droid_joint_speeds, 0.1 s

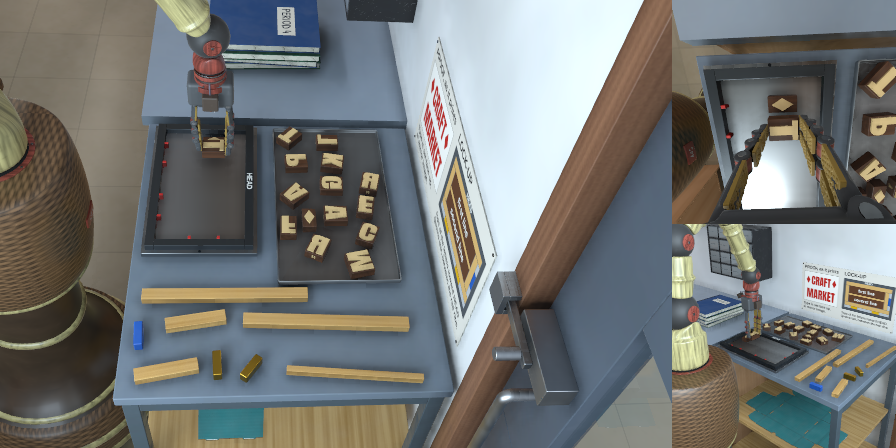R joints -14 6 36 108 0 30 103, 465 113 67, 0 0 -100, 100 2 0, 49. Torso joints 250. Base. Camera 573 -1047 1197, 10 63 -77, 99 -5 9

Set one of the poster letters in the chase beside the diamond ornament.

[-0.02, 0.10, 0.07, -0.03, 0.00, -0.14, 0.02, 0.70, 0.000, 0.000, 0.000, 0.00]
